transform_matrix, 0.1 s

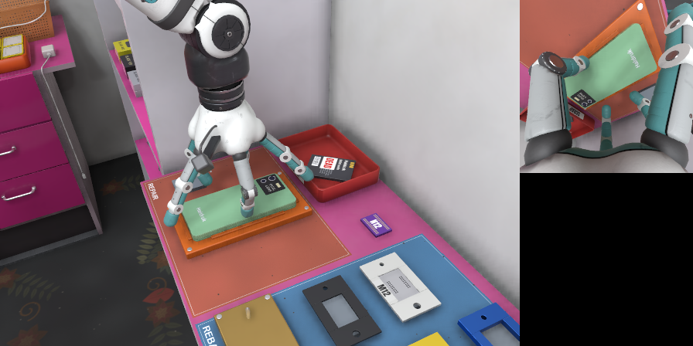R 562 146 48, 0 0 -100, -11 99 0, 86, tips 0 -52 147, 105 -34 135, 29 41 147, -29 41 147, -107 -35 135. Base. Camera 476 -384 491, 18 76 -62, 96 -29 -7
matrix: -0.993 -0.114 -0.004 0.562 -0.114 0.993 0.004 0.146 0.004 0.005 -1.000 0.048; gripper: 0.086; thumb: 0.000 -0.052 0.147; index: 0.105 -0.034 0.135; middle: 0.029 0.041 0.147; ring: -0.029 0.041 0.147; little: -0.107 -0.035 0.135
base: 0.000 0.000 0.000

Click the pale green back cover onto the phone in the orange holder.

matrix: -0.993 -0.114 -0.004 0.562 -0.114 0.993 0.004 0.145 0.004 0.005 -1.000 0.054; gripper: 0.092; thumb: 0.000 -0.054 0.147; index: 0.111 -0.036 0.130; middle: 0.032 0.044 0.147; ring: -0.032 0.043 0.146; little: -0.112 -0.037 0.130
